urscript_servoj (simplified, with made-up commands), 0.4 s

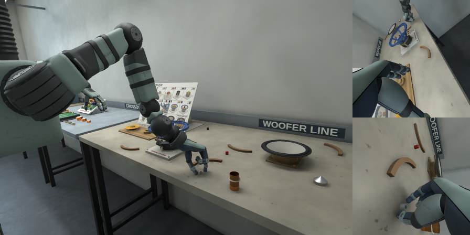R joints 122 -10 -6 122 29 25 30, 447 -338 14, -10 -37 -92, 92 -39 5, 11, tips 14 23 104, 13 57 106, 5 36 62, -8 34 55. L joints 155 75 32 109 57 -37 -118, 412 321 173, 1 0 -100, -34 94 -1, 81, tips 13 18 100, 17 -93 103, 3 -97 101, -11 -97 98. Torso joints 741. Base. Camera -45 -718 351, 70 68 -23, 68 -73 -7
right: servoj([2.1227, -0.1664, -0.0962, 2.1264, 0.5140, 0.4378, 0.5288])
right: rq_move(221)
right: set_thumb([0.014, 0.023, 0.104])
right: set_index([0.013, 0.057, 0.106])
right: set_middle([0.005, 0.036, 0.062])
right: set_ring([-0.008, 0.034, 0.055])
left: servoj([2.7016, 1.3058, 0.5595, 1.9064, 0.9963, -0.6458, -2.0654])
left: rq_move(0)
left: set_thumb([0.013, 0.018, 0.100])
left: set_index([0.017, -0.093, 0.103])
left: set_middle([0.003, -0.097, 0.101])
left: set_ring([-0.011, -0.097, 0.098])
set_torso([0.741])
set_base([0.000, 0.000, 0.0000])

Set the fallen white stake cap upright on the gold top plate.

right: servoj([2.1168, -0.1673, -0.0954, 2.1236, 0.5141, 0.4413, 0.5289])
right: rq_move(240)
right: set_thumb([0.012, 0.027, 0.104])
right: set_index([0.013, 0.051, 0.106])
left: set_thumb([0.012, 0.017, 0.100])
left: set_index([0.018, -0.097, 0.100])
left: set_middle([0.003, -0.096, 0.101])
left: set_ring([-0.011, -0.098, 0.098])
set_base([0.000, 0.000, 0.0002])
